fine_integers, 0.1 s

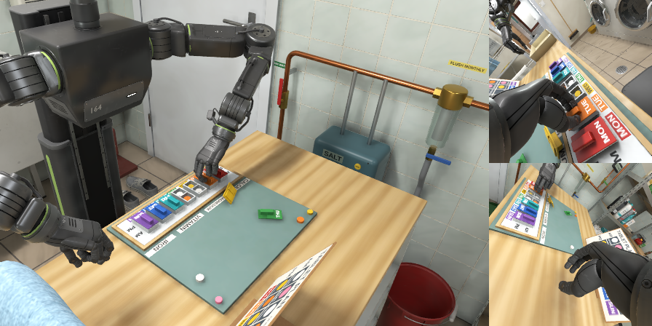R 464 -344 129, 1 0 -100, 50 86 1, 23, tips 12 21 104, 19 57 105, 5 58 106, -9 34 55, -18 33 50. L 382 75 45, -1 0 -100, 1 100 0, 14, tips 13 -27 104, 20 -53 104, 6 -53 104, -9 -34 51, -18 -34 46. Base. Camera 967 -589 699, -47 68 -57, 80 60 5
46360,-34397,12877,8152,30278,102,2340,1249,2136,10449,1942,5704,10500,489,5767,10562,-861,3433,5498,-1818,3254,4980,38156,7463,4532,-84,-31295,-66,1352,1260,-2677,10366,2001,-5277,10448,573,-5301,10426,-871,-3395,5127,-1785,-3371,4623,0,0,0

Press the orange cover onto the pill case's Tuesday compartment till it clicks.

46488,-34393,12826,8156,30293,100,2384,1264,2139,10450,1943,5709,10499,486,5753,10557,-863,3434,5515,-1745,3260,4916,38174,7529,3210,-81,-31257,-87,0,1451,-4176,9919,1897,-4676,10341,482,-4630,10219,-874,-3424,5133,-1794,-3343,4644,-5,2,-2
